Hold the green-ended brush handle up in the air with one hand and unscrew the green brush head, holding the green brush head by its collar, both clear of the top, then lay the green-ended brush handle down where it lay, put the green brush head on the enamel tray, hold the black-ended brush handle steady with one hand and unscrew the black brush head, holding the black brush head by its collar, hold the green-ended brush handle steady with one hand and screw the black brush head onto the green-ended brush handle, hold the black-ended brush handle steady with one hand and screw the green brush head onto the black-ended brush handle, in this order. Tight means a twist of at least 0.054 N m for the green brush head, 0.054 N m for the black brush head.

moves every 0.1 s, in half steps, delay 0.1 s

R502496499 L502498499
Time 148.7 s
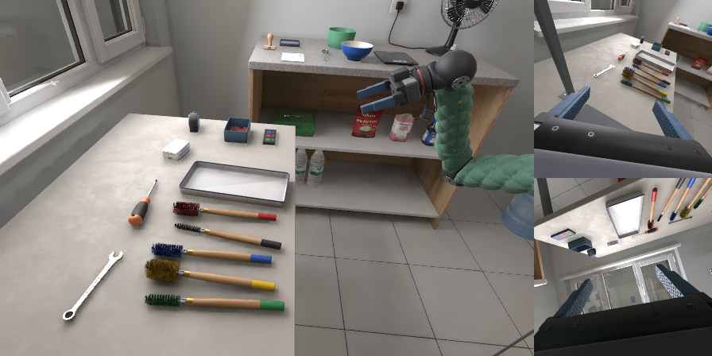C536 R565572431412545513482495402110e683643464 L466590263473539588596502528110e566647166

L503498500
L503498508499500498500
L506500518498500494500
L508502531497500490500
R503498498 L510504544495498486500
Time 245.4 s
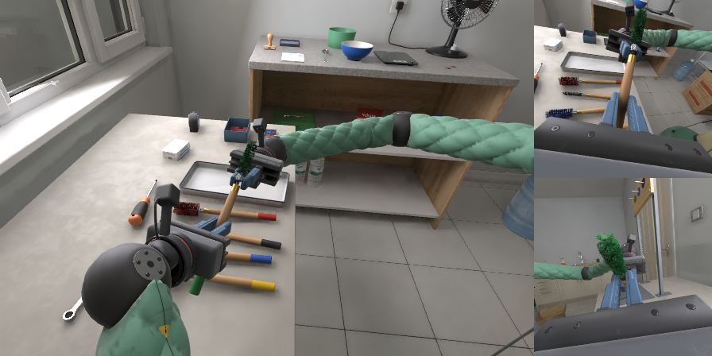C536 R492584355479475406405483526011e619605465 L486596341534542584593500463016e531603189

R500496497537438584500 L502496496500502500500
R501494494539436586500
R501494494539432590500
R501492494539432590500
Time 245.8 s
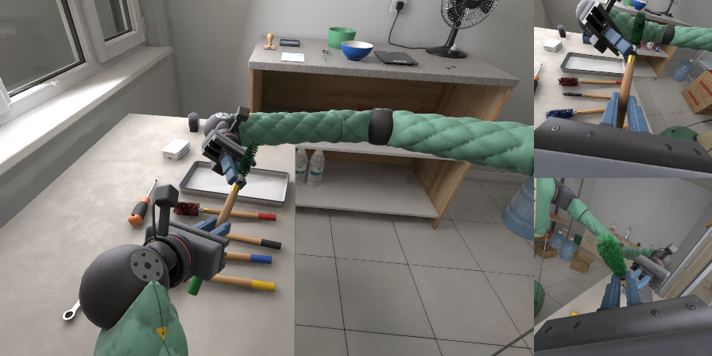C536 R492584356531504405433430475011e596598453 L485596340534541584593500462016e531603189

R502492496538434589500
R504492495539432590500e421414437
R504494495540432588500
R502492496540432588500
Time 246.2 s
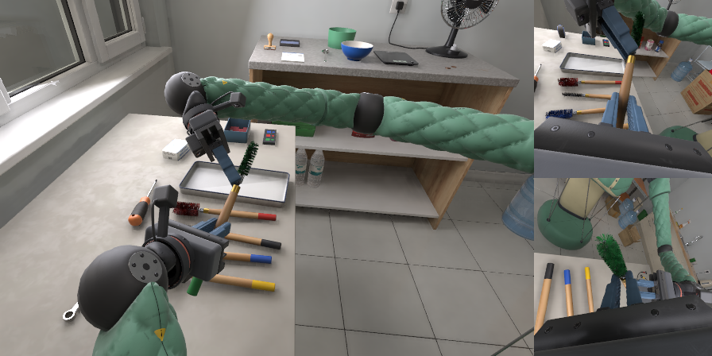C536 R491584355552555435505421438011e579582440 L486596340535541584592500462016e531604189

R503494498538434589500
R503494498538432591500
R504494499539430590500
R503494498537432587500e526466528 Le497502512
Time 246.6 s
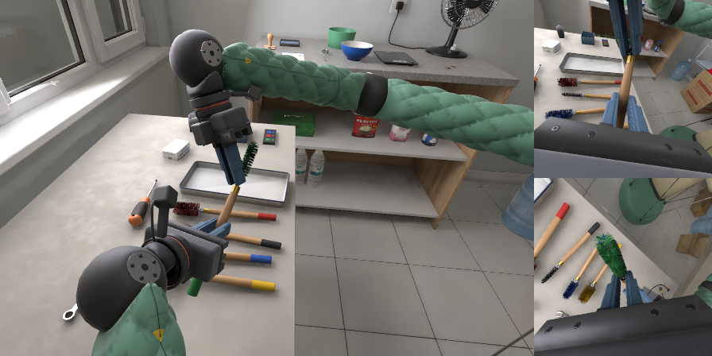C536 R492583355524594475574466442011e576568439 L486596340535541584592500461016e531604190

R503494498537432587500
R504496499537432587500
R504496499538434589500
R504498499539432590500
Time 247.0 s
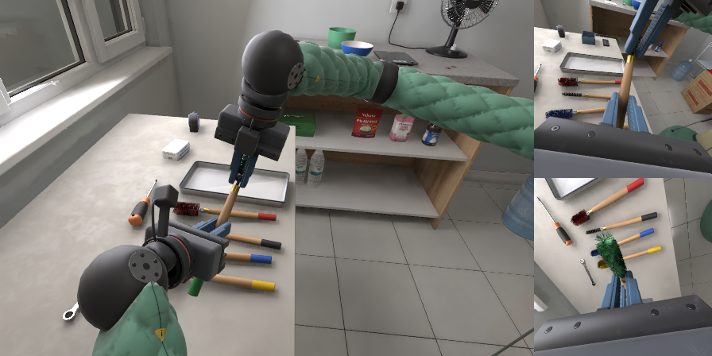C536 R492583355468595500594532485011e585562448 L486596340535541584592500462016e531603189

R503498500538432589500
R503498498532438581500
R503498498526450565500e570562548
R503498498519464546500
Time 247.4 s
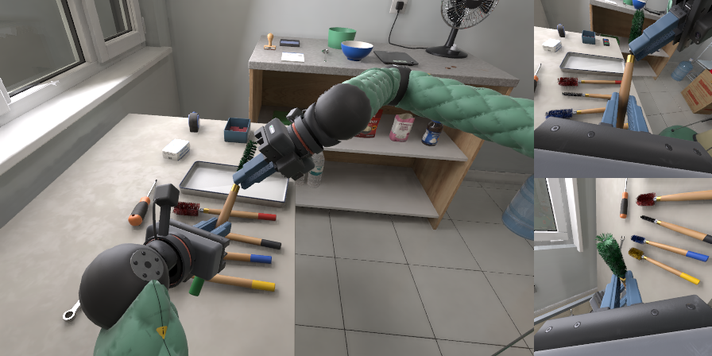C536 R492583355420560494555576535011e601568461 L486596340535542584592500462016e531603190

R503498500509482523500
R503492500
R504494499
R503494500
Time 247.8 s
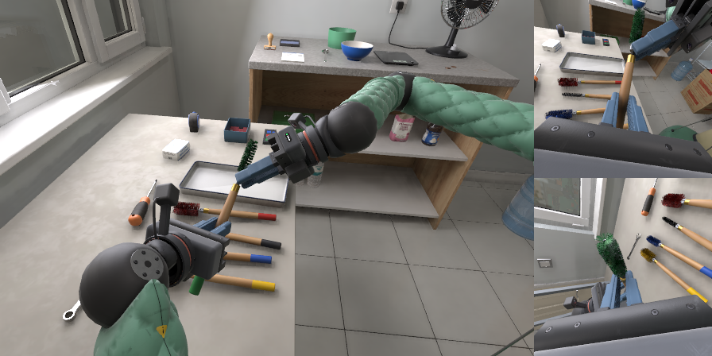C536 R493583355413548488538581545011e608574466 L486596340535542584592500462016e531604190

R503496500
hold
R502498499
hold
R505492504
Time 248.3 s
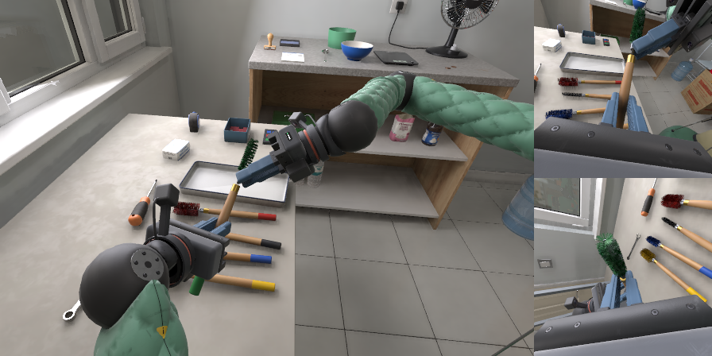C536 R493583356413548488539581545011e609574466 L486596340535542584593500462016e531604190

R510482517
R515470537 L502498499500496500500
R517462557 L502500499496488498500
R516460573 L502504499492480496500
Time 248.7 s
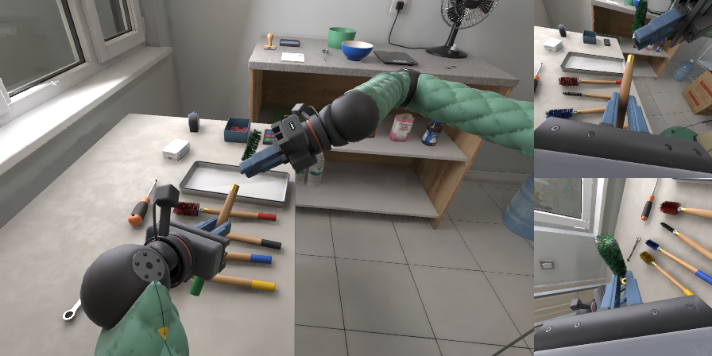C536 R495579361413548488539581545011e613572469 L486596340533542585593499464016e531604189

R509464590 L500508497491470494500
R501474599497502500500e566488529 L498512494488462494500
R490488604488510497500 L498516494486456491500
R481502596478520494500 L497516492486454491500
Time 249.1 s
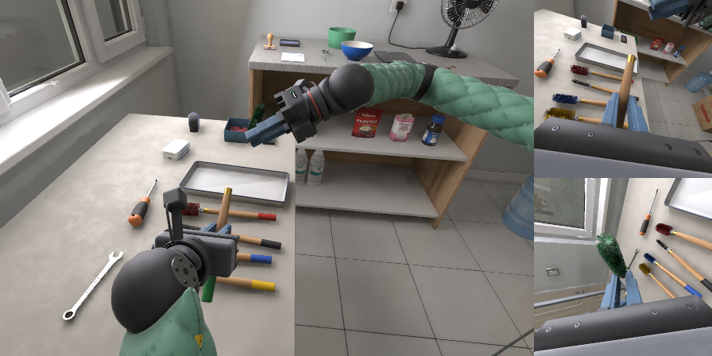C536 R495573381413548488539581543011e627569476 L485599340515548587599493487016e532600183

R475516581470528493500 L497518492486452491500
R471522566467532492500 L497516492484452489500
R472524550464532492500 L498516491483452490500
R472524543464532492500 L500518490483452490500
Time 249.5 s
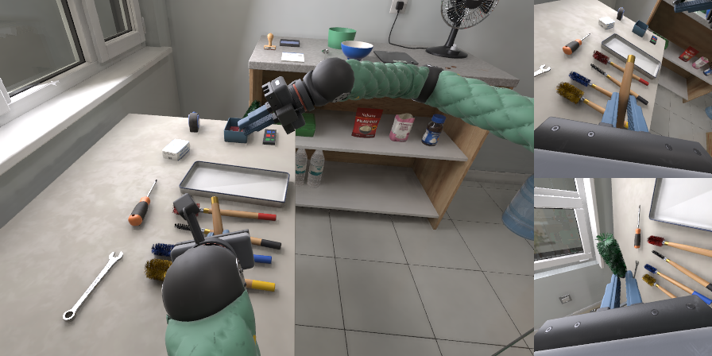C536 R490577397415552494550585515011e633572478 L484603339490557582597485521016e533588176

R475526536464532492500 L502516489483452490500
R473526535464534492500e476516491 L502518489484450489500
R475528533466532491500 L500516490484450489500
R474528532463532490500 L502518489484450489500
